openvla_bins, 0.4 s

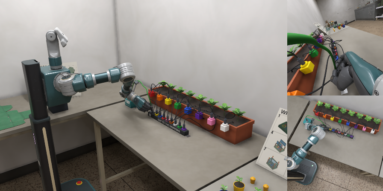R 64 82 1959, 85 43 30, 15 34 -93, 0, tips 19 37 104, 19 55 106, 6 44 71, -10 41 63, -21 39 57. Base. Camera 836, -4 -93 -35

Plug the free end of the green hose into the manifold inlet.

129 138 134 128 128 128 10 126 123 132 126 135 132 128 128 129 128 128 129 128 128 129 128 128 128
